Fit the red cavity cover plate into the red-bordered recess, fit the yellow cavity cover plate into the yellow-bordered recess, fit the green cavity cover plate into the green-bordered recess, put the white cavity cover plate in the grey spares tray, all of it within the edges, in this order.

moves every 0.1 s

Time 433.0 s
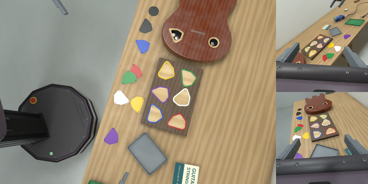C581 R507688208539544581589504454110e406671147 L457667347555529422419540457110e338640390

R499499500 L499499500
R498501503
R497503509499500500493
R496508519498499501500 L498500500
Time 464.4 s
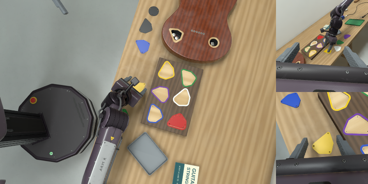C581 R502739295540580545574500433070e460673188 L457667347555529422419540457110e338640390

R496503496499518501500
R497506496499516501500
R497509496499513501500
R498509497499509501500
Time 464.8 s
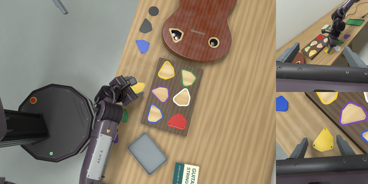C581 R501741294547581534558500419070e459677193 L457667347555529422419540457110e338640390

R498507498500505501500
R499503499500502500500
hold
hold
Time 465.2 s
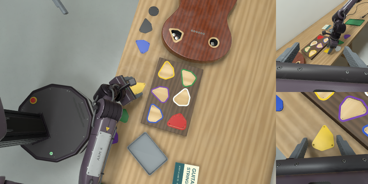C581 R500744294549582530552500415070e459678194 L457667347555529422419540457110e338640390

R500502498
R500504498
R500505498500499500500
R499504499
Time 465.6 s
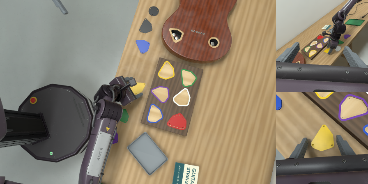C581 R500746294549582530553500415070e459678194 L457667347555529422419540457110e338640390

R499503499
R499502499
hold
hold
R500501499500500500486
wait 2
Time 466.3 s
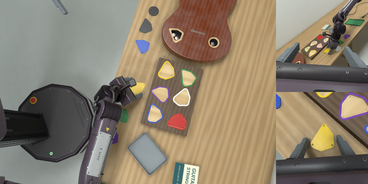C581 R500747294549582530553500415070e459678194 L456667347555529422419540457110e338640390

hold
hold
hold
R500500498
R500497498
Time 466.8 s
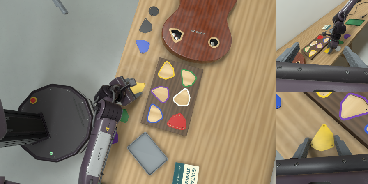C581 R500747294549582530553500415060e459678194 L456667347555529422419540457110e338640390

R500493498
R499486499
R499482499
R499485499
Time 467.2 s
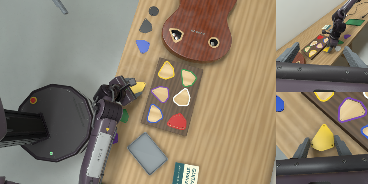C581 R500742293549582530553500415060e459677193 L457667347555529422419540457110e338640390

R500490499
hold
hold
hold
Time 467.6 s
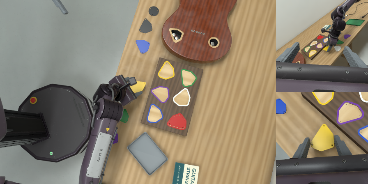C581 R500740294549582530553500415060e459677194 L457667347555529422419539457110e338640390

R499495500500499500500
R500490500500497500500
R503484501500493500500
R506482502500488500500
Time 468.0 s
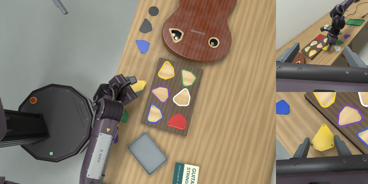C581 R501736294547582533558500418060e460676193 L457667347555529422419540457110e338640390

R510482505500485500500
R515485507500484501500
R518489509500484501500
R519492509500483501500
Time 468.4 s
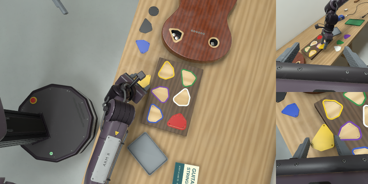C581 R507730298537583542575500434060e463671194 L457667347555529422419540457110e338640390

R520495509500483500500
R521496509500483500500
R520498509500483500500
R520499508500484500500
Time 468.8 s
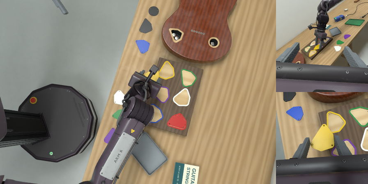C581 R515728302526583549588500453060e467666199 L457667347555529422419540457110e338640390

R520501508499484500500
R520502508499483500500
R519504508500483500500
R518506508500484500500
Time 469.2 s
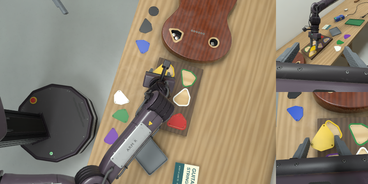C581 R526730306510583554598500481060e470661212 L457667347555529422419540457110e338640390

R513507506499487500500
R508510503499489500500
R507511501500490500500e491486556
R506511500500493500500e487489556
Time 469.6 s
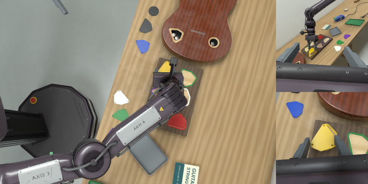C581 R530735309499584555600501500060e469655233 L457667347555529422419540457110e338640390

R506506499500495498500
R504505499500495498500e490504522
R500507498500495500500e494507508
R497509497500496500500e497507502
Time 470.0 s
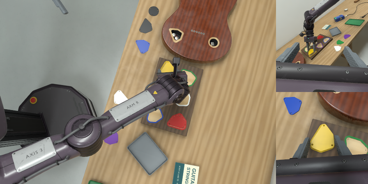C581 R533738310496584554600500507060e465655244 L456667347555529422419539457110e338640390

R496507497e496507500
Re498504502
R497500497500500500500
hold
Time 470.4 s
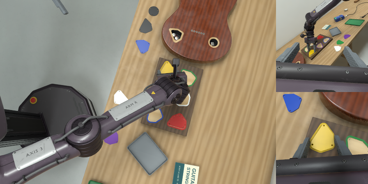C581 R533740310495584554600500510060e465657244 L457667347555529422419539457110e338640390

hold
hold
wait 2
R496500497e502500496
R495502496e503499493
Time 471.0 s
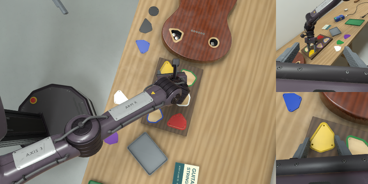C581 R533741310495584554600500510060e465656243 L457667347555529422419540457110e338640390

R496502496e502500495
R497502497e500502499
R497501499
R497499500
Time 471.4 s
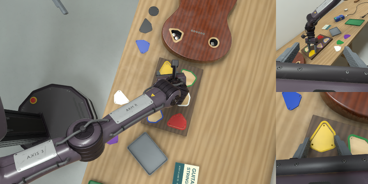C581 R533742309495584554600500510060e466656241 L457667347555529422419540457110e338640390

R497498501
R497498500500500500510
R497499498500500500507
hold
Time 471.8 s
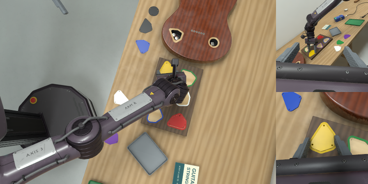C581 R533742310495584554600500510060e465657243 L457667347555529422419540457110e338640390

hold
hold
hold
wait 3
R497494497501501500500e505495493
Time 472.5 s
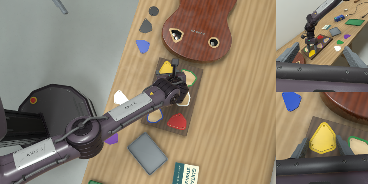C581 R533742310495584554600500510067e465657243 L457667347555529422419540457110e338640390

R495488495501502500503
R491480491501503501500
R486475487501503501500
R481475482502504500507e512493445
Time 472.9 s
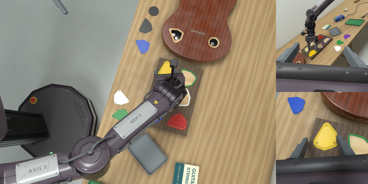C581 R530735307497583555600500506070e472649227 L457667347555529422419540457110e338640390

R474480477502505500500e505503440
R469485471502505500503e498505438
R466489468503505500500
R463494467503505501500
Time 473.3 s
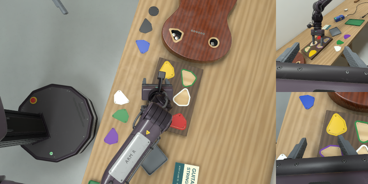C581 R518728295503581558600499497077e471650197 L457667347555529422419540457110e338640390

R462498467503505501500
R463499466503506500504
R464500466503506500500
R464502466502506501500
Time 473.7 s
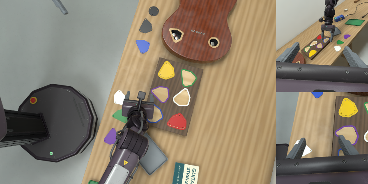C581 R502728281508579561599499487081e462651175 L457667347555529422419539457110e338640390

R464505466502506501500
R465509467503506500500
R469517471503506500500
R475524476502505500500
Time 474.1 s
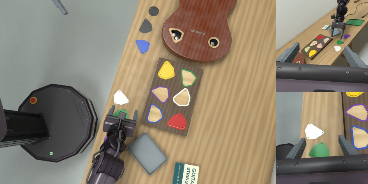C581 R487732267514577562597500478081e450650159 L456667347555529422419540457110e338640390

R484528484502504499500
R491527491502503500500
R496518496501502500500
R498509499
